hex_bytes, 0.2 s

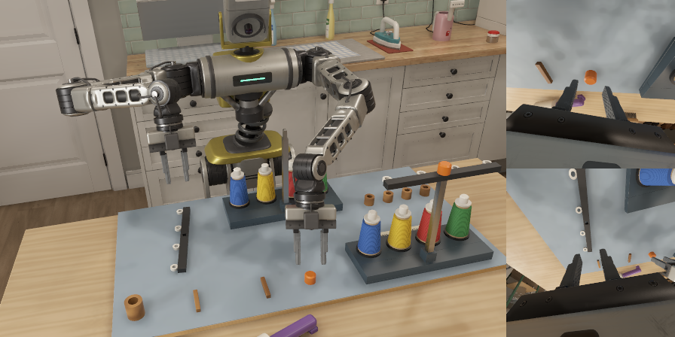R -211 575 975, 7 96 -29, 98 0 22, 34. L 101 704 807, -2 91 -42, 100 0 -4, 46. Base. Camera 1652, -2 50 87, 100 4 0

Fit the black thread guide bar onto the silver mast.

800800800800800800B1C80F7FA8E88117E87F7953800800800
